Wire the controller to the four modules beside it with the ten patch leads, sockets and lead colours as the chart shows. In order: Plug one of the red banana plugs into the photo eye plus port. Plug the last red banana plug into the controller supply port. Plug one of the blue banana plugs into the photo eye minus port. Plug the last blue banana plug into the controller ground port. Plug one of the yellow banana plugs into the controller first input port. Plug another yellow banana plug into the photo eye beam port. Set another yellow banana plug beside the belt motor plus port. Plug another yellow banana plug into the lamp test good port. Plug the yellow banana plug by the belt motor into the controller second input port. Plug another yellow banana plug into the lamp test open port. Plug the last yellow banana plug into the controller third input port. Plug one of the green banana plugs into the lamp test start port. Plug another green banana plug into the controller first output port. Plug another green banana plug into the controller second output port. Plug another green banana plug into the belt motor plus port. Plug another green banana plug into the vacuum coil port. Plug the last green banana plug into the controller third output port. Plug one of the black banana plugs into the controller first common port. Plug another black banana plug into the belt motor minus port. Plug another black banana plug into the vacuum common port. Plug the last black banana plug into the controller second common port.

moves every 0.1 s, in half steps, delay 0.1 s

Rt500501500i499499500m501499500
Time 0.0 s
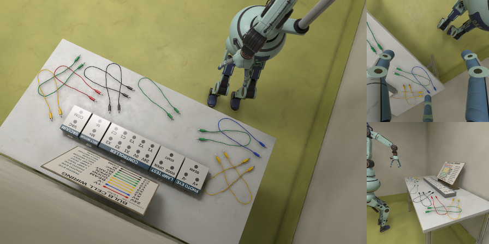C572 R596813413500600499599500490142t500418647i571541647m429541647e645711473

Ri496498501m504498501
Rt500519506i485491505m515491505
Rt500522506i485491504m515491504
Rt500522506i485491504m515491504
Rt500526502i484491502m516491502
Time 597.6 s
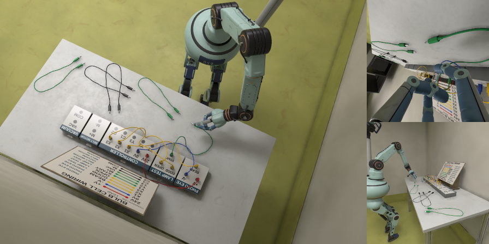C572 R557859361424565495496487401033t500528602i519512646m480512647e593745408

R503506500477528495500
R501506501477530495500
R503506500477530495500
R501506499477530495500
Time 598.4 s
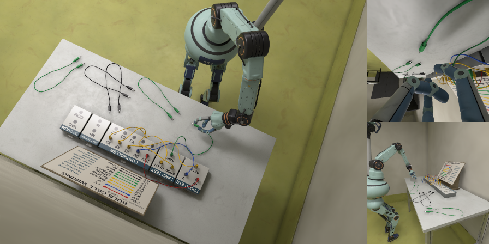C572 R558863361430571505450456426033t500528602i519512646m480512647e591747406

R503506500479530496500
R503506500479532496500
R503506500480532497500
R501508499480532497500
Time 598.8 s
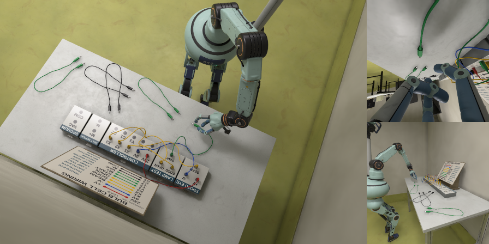C572 R559864361433574509434448446033t500528602i519512646m480512647e591748406

R501508499480532497500
R501508501480532497500
R501508501480532497500
R503508500482532499500
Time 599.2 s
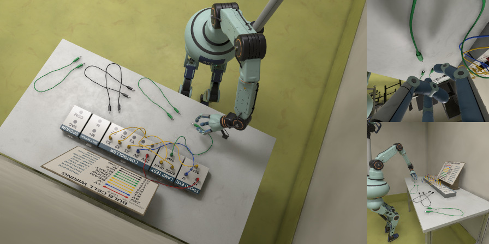C572 R559866361438577514423443472033t500528602i519512646m480512647e590749405

R503508500482534499500
R501508499482534499500
R501508501482532499500
R501508501482534499500
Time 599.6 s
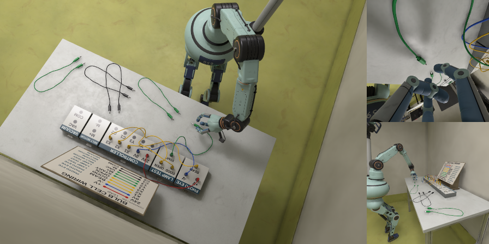C572 R560868361443580518419442501033t500528602i519512646m480512647e588750404

R501506499484534499500
R501508499486532500500
R501506501492520500500
hold
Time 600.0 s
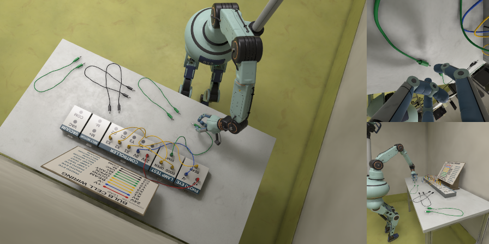C572 R561869361448583522422444528033t500528602i519512646m480512647e587751403

hold
hold
R499522499500512500500
R496544499500522500500
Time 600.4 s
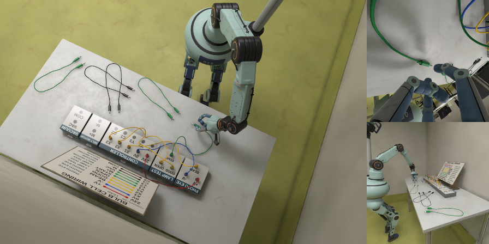C572 R561871361450583524424444534033t500528602i519512646m480512647e586753401

R496544499500516500500
R499532499
R500518500
hold
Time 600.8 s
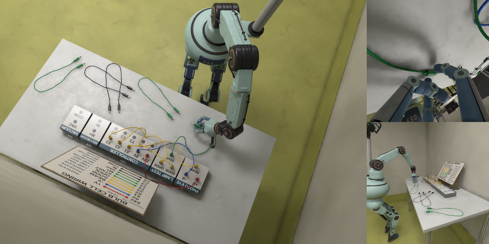C572 R560879361451583528427444539033t500528602i519512646m480512647e586759398

hold
hold
Ri494496501m507496500
Ri487492493m513492493
Ri487492493m513492493
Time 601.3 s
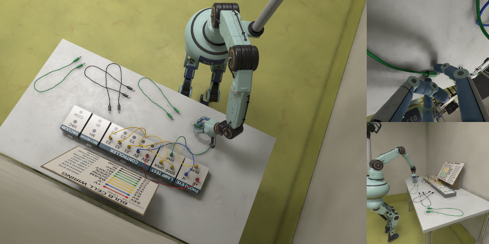C572 R560879361451583527427444539032t500528602i518511647m481511647e586759398

Ri487492492m513492492
Ri487494492m513494492
Ri487495492
Ri487497492m513497492
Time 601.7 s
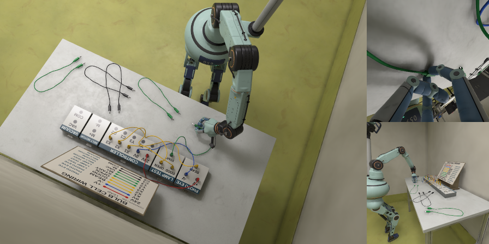C572 R560879361451583527427444539018t500528602i511503642m489503642e586759398

Rt500500498i487498493m513498493
Rt500499497
hold
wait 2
R500486500
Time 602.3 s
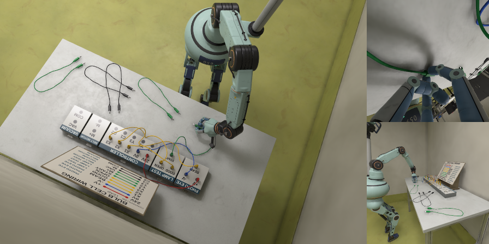C572 R560879361451583527427444539017t500527599i511503642m489503642e586759398

R500470500
R500458500
R500450500
R499448499
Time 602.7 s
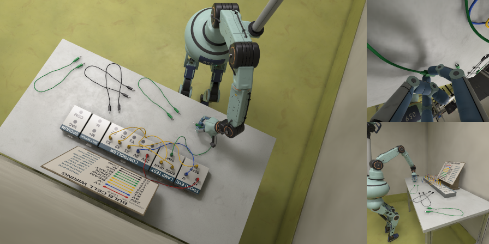C572 R560873361451583527427444539017t500527599i511503642m489503642e586755400

R499454499
R500474500
R500492500
hold
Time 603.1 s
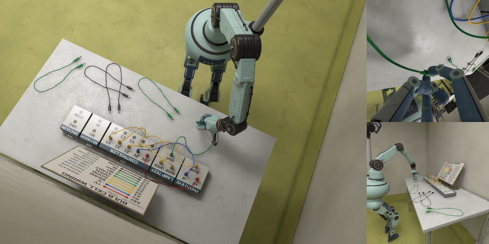C572 R560864361452583527427444539017t500527599i511503642m489503642e585749404

R500500500
R496498501499500499500
R477488506489506492500
R458478512479510485500
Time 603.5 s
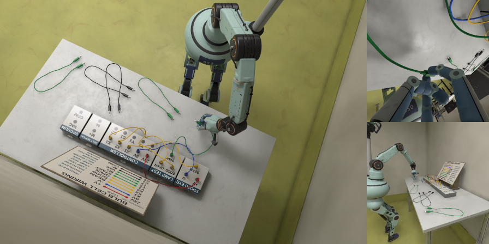C572 R560864361452583527427445539017t500527599i511503642m489503642e585749404

R448472513474512481500
R448472513474514478500
R451476513474514478500
R452476512474512478500
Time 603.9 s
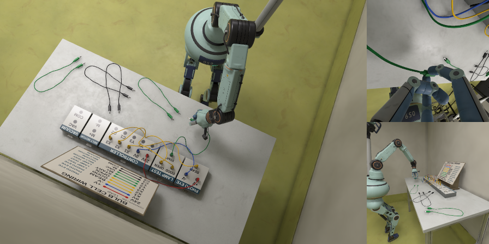C572 R550859364466593515424463554017t500527599i511503642m489503642e576738414

R452476509474512478500
R455478509473514479500
R455482509473514479500
R455482509474512478500
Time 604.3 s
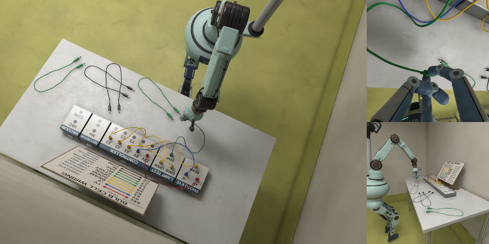C572 R540854365482598498426488567017t500527599i511503642m489503642e568730424

R453482508474512478500
R455482506473514479500
R456484505473514479500
R456484505476512479500
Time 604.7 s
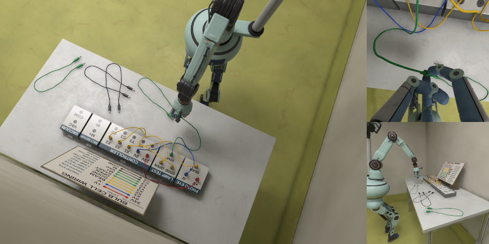C572 R530850366497598479433514573017t500527599i511503642m489503642e562726432

R456486502474512478500
R456488499473514479500
R455490498473514479500
R455490495473512479500
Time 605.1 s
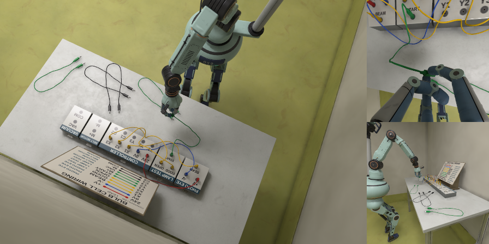C572 R521846366509591460445538574017t500527599i511503642m489503642e554726435

R453492491473512479500
R452494486473514479500
R453498482471514478500
R454502478473514479500
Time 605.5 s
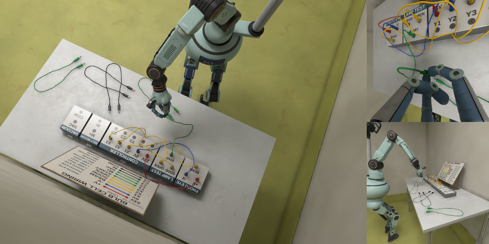C572 R510844364518579441460561569017t500527599i511503642m489503642e544730436

R453504477473514479500
R454506472473512479500
R463512467473512479500
R474518461474512481500
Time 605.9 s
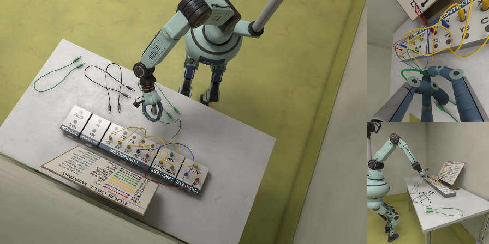C572 R500844358523562425477578558017t500527599i511503642m489503642e533739434

R490522459484508487500
R505524463
R510514479
R504504493
